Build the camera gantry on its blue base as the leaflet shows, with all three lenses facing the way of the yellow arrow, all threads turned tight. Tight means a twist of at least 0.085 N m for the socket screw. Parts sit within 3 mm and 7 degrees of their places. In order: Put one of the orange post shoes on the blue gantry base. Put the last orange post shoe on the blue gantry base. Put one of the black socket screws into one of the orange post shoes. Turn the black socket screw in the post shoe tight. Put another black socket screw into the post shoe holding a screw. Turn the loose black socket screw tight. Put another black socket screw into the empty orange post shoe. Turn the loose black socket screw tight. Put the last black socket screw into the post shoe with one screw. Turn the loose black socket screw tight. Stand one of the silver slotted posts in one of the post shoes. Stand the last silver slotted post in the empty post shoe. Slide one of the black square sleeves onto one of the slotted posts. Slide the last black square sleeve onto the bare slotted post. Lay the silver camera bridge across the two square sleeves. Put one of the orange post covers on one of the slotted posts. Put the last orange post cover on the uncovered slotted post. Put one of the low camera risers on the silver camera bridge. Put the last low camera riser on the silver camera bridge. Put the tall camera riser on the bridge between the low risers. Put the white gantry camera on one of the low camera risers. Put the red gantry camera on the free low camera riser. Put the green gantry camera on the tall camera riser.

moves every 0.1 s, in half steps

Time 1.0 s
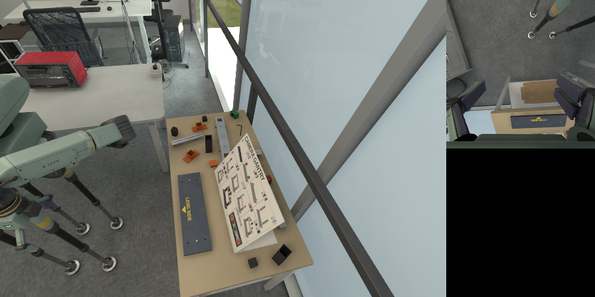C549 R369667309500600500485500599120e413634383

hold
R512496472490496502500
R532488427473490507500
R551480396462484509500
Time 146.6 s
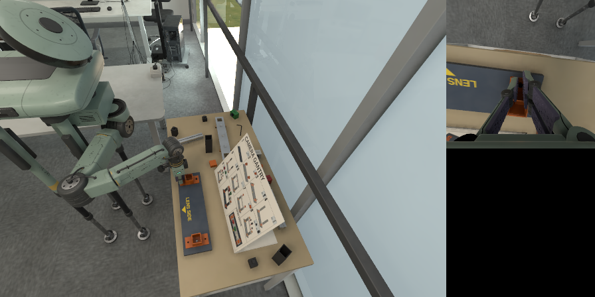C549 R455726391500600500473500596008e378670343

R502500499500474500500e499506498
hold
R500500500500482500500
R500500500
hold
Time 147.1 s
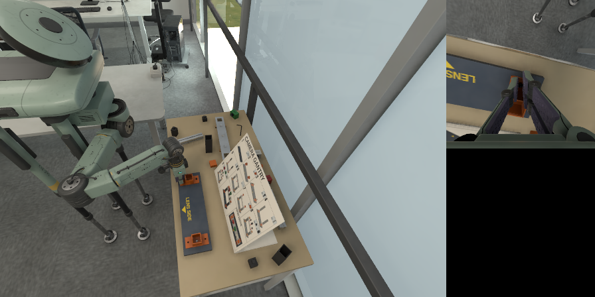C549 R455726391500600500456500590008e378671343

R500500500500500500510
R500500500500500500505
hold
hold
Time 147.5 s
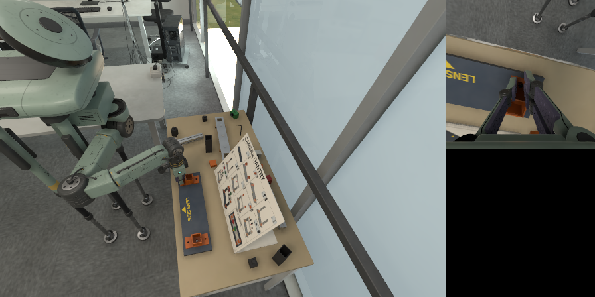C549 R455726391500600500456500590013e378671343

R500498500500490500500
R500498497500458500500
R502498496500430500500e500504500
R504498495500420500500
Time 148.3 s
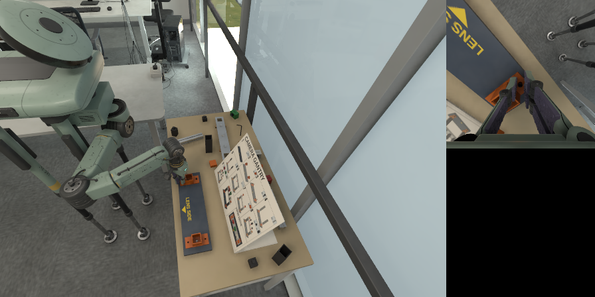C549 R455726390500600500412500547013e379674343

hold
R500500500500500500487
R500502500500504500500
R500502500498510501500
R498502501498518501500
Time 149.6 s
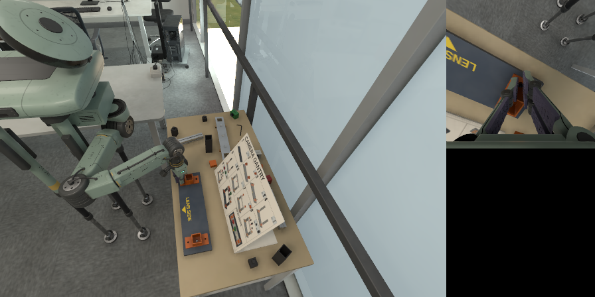C549 R455726390500600499435500576008e379672343

R498502501500514500500
R500502503500524500500
R500502503500534500500
R500500503500536500500
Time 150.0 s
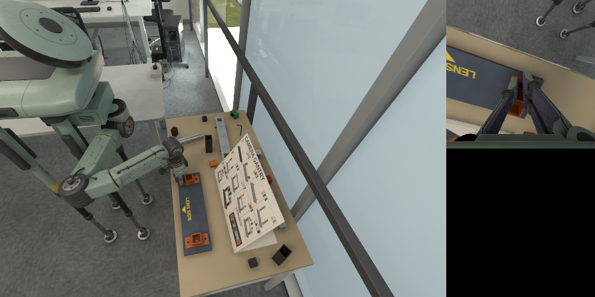C549 R455726390500600499450500587008e378671343

R500500503500536500500e497492500
R501500502502538499500
R500500500500500500500
hold
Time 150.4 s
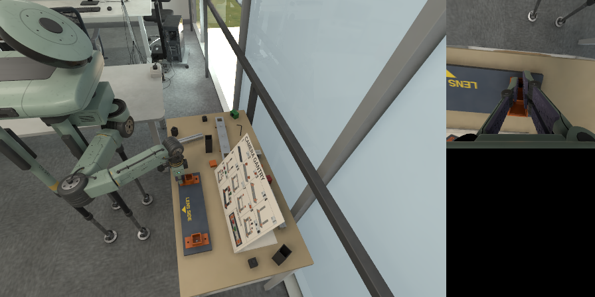C549 R455726391500600500465500594008e378671343

hold
hold
hold
R500500500500500500510
R500500500500500500506
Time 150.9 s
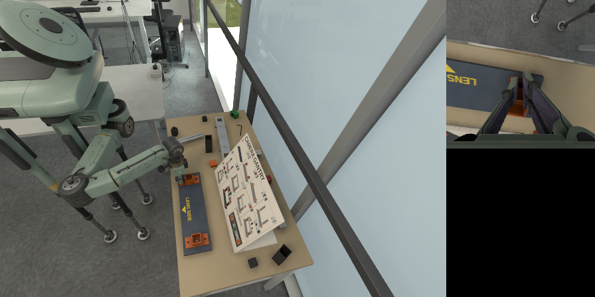C549 R455726391500600499462500592009e378671343

hold
hold
hold
R500484500
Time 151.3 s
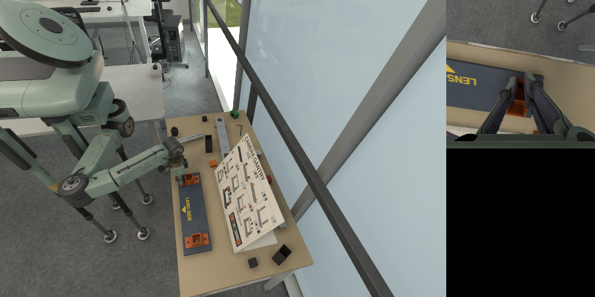C549 R455725391500600499462500592014e378671343

R500462500
R515444511
R541434530e559452505
R568446548
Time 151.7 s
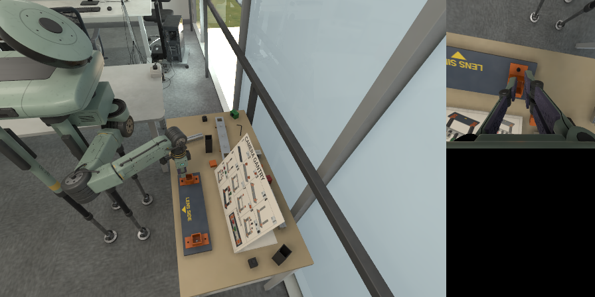C549 R461713395500600499462501592014e384664344

R585470562500500500507
R591490568
R598498570e621482533
R597502569e611484540
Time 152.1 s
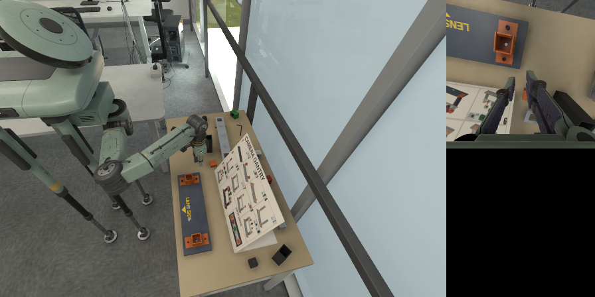C549 R481710410499600499462500592021e411659350

R595504570e609492548
R595506570e603498553
R597506569500502497500e598500560
R594506568e589500565
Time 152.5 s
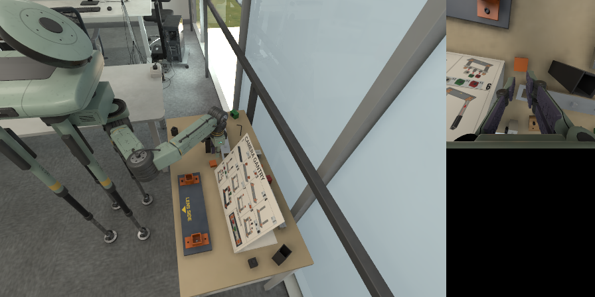C549 R501711426499600499463500593021e434657362

R598506570e588504573
R598508570e585510580
R598510570e580512586
R597514569e574512592
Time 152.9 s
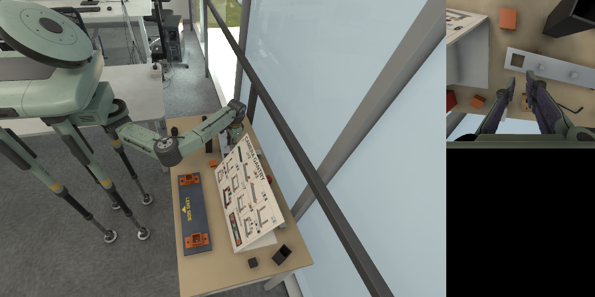C549 R522713442499600500463500593021e453659381

R594520564e561512591
R579532554
R556542539
R531534520
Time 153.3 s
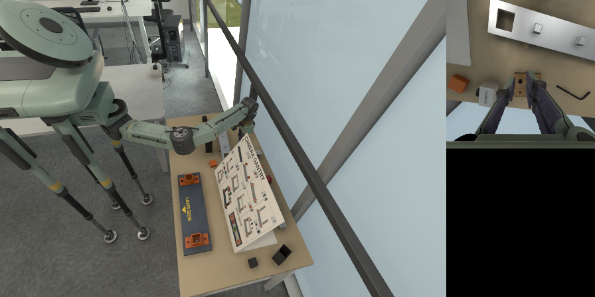C549 R537720453499600500463500593021e464663399

R512516506
R503504498
hold
hold
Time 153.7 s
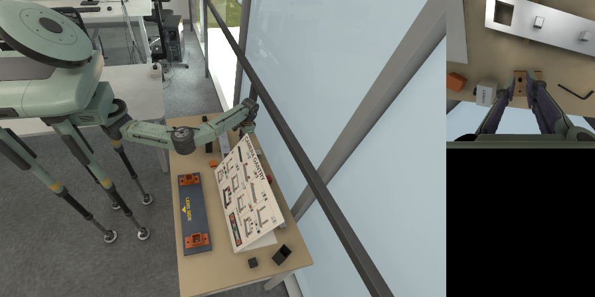C549 R537721453500600499463500593021e465664400

hold
R500516500502502499500
R502530499
R502530499
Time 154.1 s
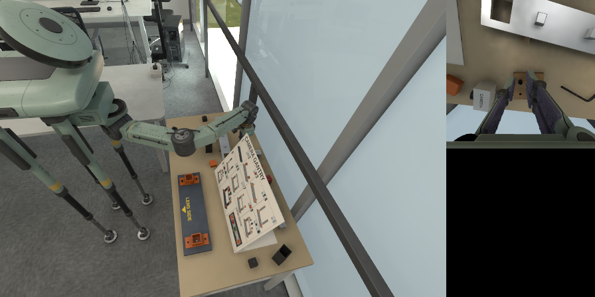C549 R538725453500600500464500593021e465666399

R500522500
R500512500
R500506500500500500479
hold
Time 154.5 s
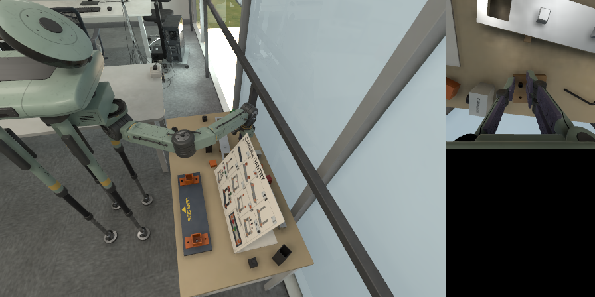C549 R538727453500600500464500593021e465668399

hold
hold
hold
hold
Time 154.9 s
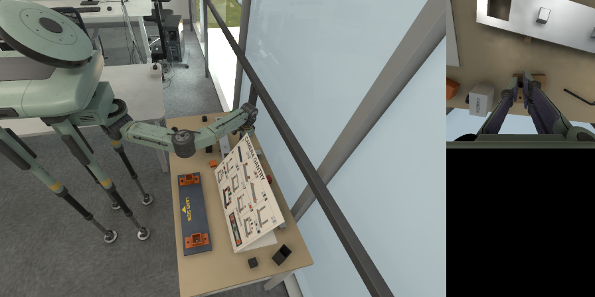C549 R538727453500600500464500593008e465668399

hold
hold
R500496500
R500476500e500482503
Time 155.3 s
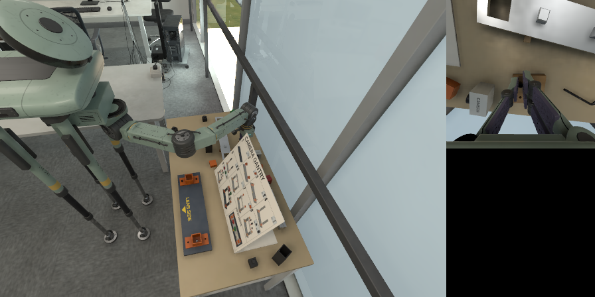C549 R538726453500600500463500593008e465668399

R494450499500498500500e493468497
R473422490500496500500e482456478
R448410478500496500500
R422424462501494502500
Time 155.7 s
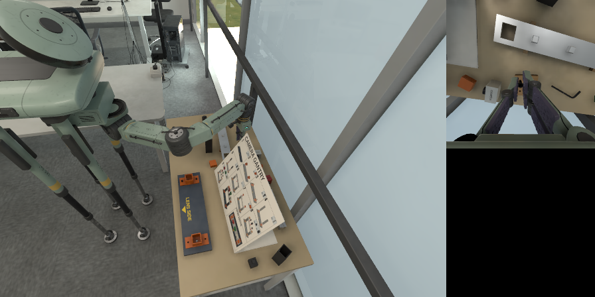C549 R530709450501600500461500592008e461659394

R403450446500494503500e439472413
R402474427500494503500e427480407
R408488413500492503500e421492409
R420496403501492504500e415500413
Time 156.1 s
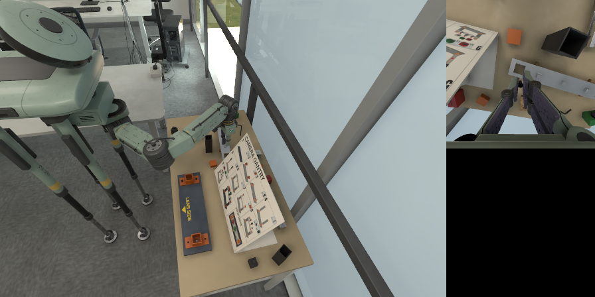C549 R509704433501600500456501590008e446655374

R429500391500492503500
R434502385500490503500
R439500384500490503500e405514434
R439502382500490503500e401512442
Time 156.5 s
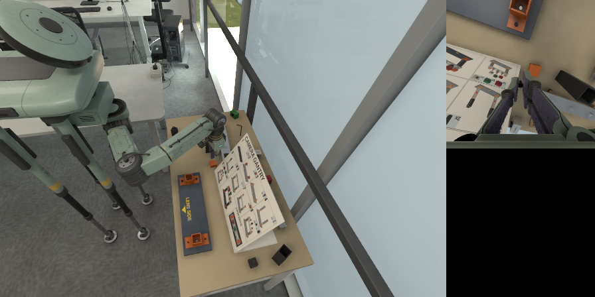C549 R496704408501600500450500586008e426657357

R440500383500490503500e400512451
R442502386500492503500e404514460
R442502386498492501500e407514468
R441500385500490500500e402490478
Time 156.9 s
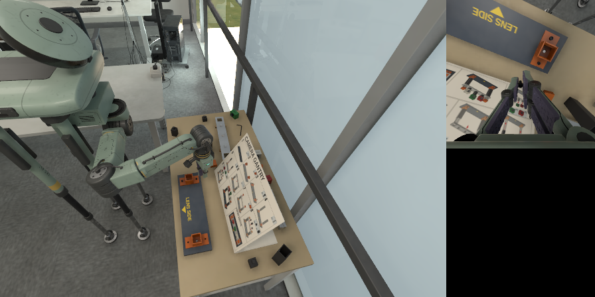C549 R484704384500600500444500583008e405660348

R442500386500490500500e403480487
R440500383498492501500e410496490
R444500388498492501500e424512492
R450502384498492501500e436514496
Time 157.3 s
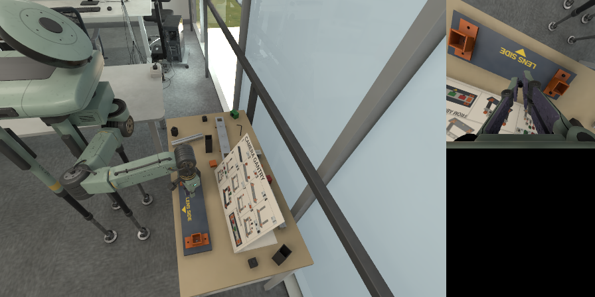C549 R471704358500600500438500579008e385659345

R458502378498492501500e450514498
R476506378500492500500e477510499
R492514376498492501500e499512498
R506532379498494501500e518516497
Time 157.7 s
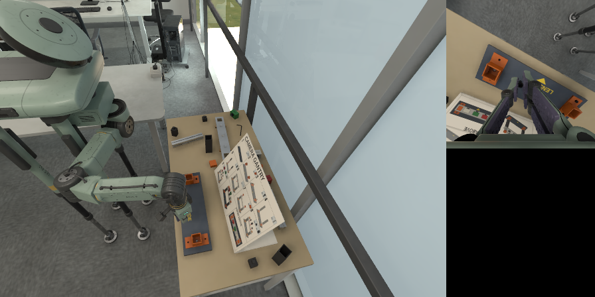C549 R467707331500600501433499575008e379662344

R516548394497494500500
R517560427
R512562462497496500500
R508540487
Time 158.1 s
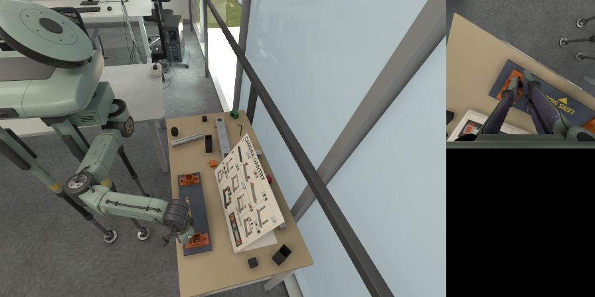C549 R470717317500600501431499573008e385668343

R505516497
hold
hold
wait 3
R501498502
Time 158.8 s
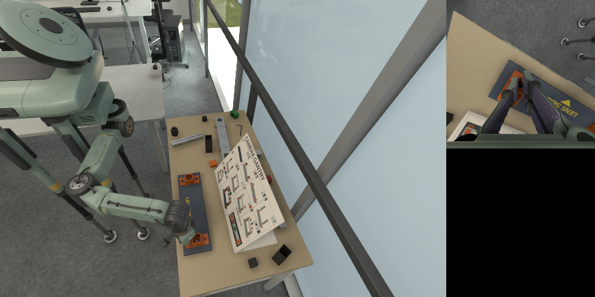C549 R470719317500600500431500572008e385670343

hold
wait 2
R500502500
R500504500
R500508500499500498500
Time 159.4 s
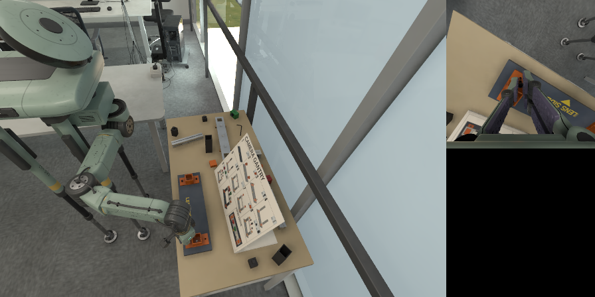C549 R471719317500600500431500572008e385670343

R500510500
R500510500
R500512500
R500512500
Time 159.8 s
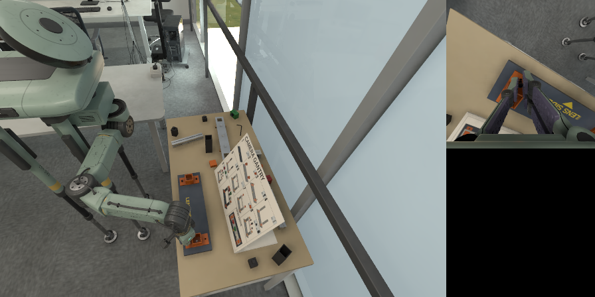C549 R471722317500600500431500572008e384671343

R500510500e502498499
R500510500
R500510500
R500512500
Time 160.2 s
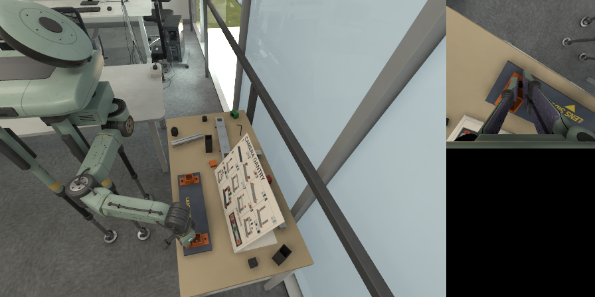C549 R471724317500600500431500572008e384672343

R500510500
R500510500
hold
R500498500
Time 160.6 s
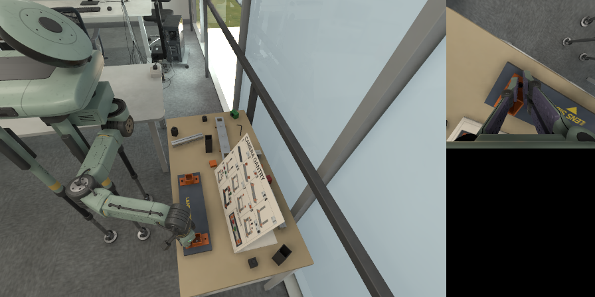C549 R471725317500600500431500572008e384672343

hold
hold
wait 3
R499496506500548500500
R497494507500590500500e497496500
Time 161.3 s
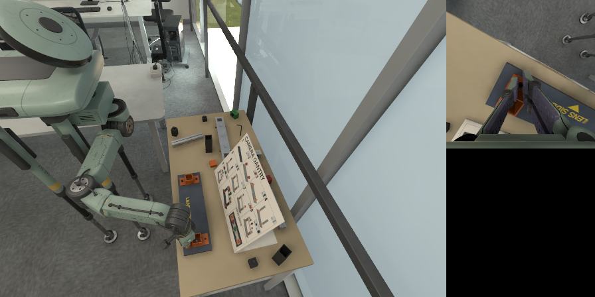C549 R470725317500600500442500581008e384673343

R499494506502578499500
R500496503502538499510
R500496500500472500505
R503498498500414500500e504498499
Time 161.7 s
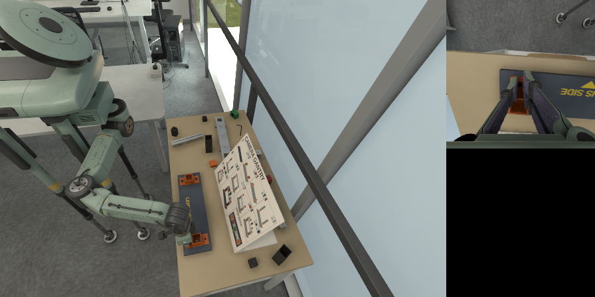C549 R470725318500600500464500593012e384673343

R504504495500386500500
R504506495500398500487e503502500
R502504499500480500500
R497502502500568500500
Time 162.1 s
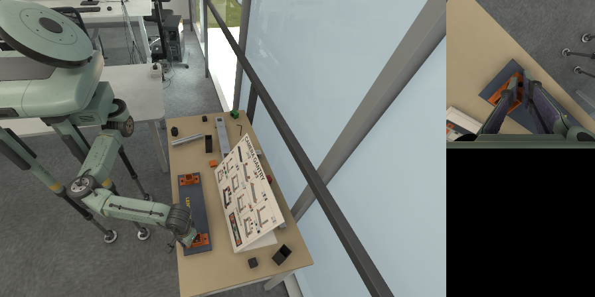C549 R471726317500600500420500560009e385673343

R495500506500608500500e494498499
R496500505501604502500e496492501
R496500505501566502500
R498500501500518500510
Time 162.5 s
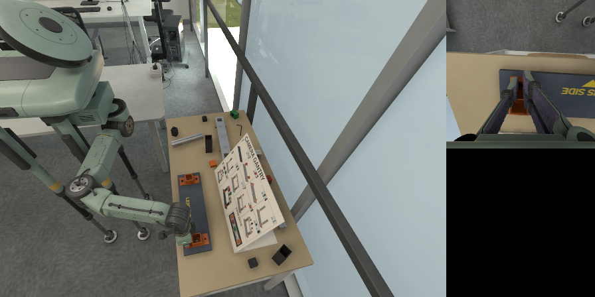C549 R470726318500600500476500597009e384672343

R499500498500458500504
R500502497501408502500e504500499
R504502495501386502500
R507500495500396500487
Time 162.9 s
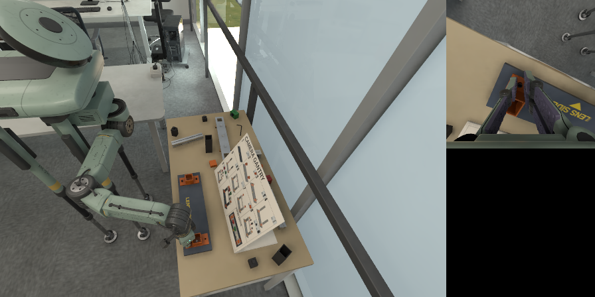C549 R471726317500600500430500571013e384673343

R502500499500478500500e500498500
R497498502500568500500
R495498506500606500500e493498500
R496498508500608500500e493496500
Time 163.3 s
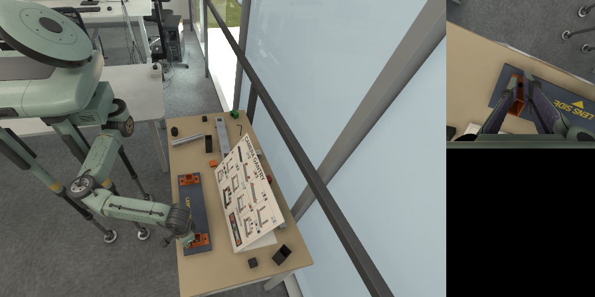C549 R470726317500600500450500587009e384673343

R496498505500568500500e496494501
R498498501500518500510
R499498498501456502503
R502498496500408500500e506500498
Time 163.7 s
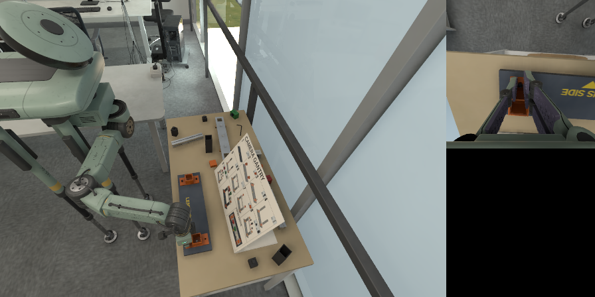C549 R470726318500600500464500593013e384673343

R504500495500386500500
R505502497500398500488e507498500
R500502500500482500500
R498500504500568500500
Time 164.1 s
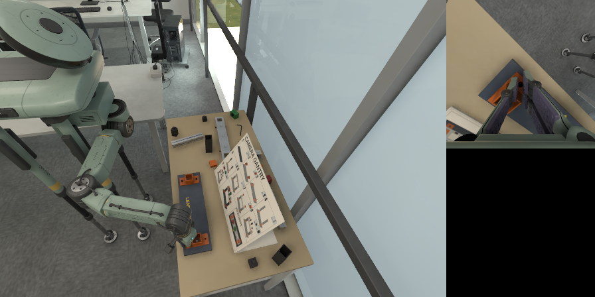C549 R471725317500600500420500560009e385673343

R495502506500608500500e494498499
R497502507500608500500e494496499
R498502504501570502500
R500502503503520500510
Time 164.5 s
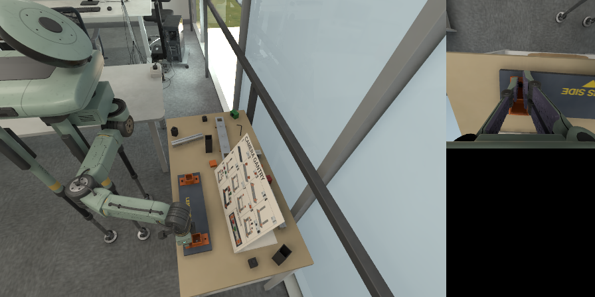C549 R470726318500600499476501597008e384672343

R500502500500458500504
R502502496500408500500e503498500
R503502493500386500500
R504500495500396500488
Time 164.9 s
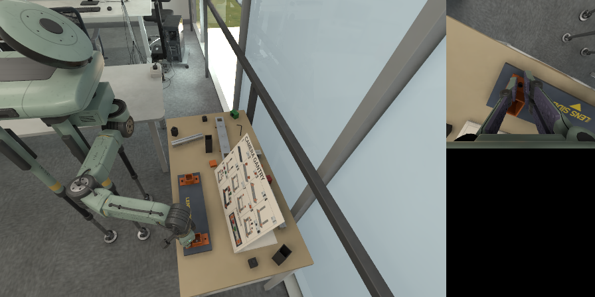C549 R471726317500600500428500570012e384673343

R502498499500482500500e502496499
R498500504500570500500
R495500506500610500500e494496499
R497500507500606500500e496494501
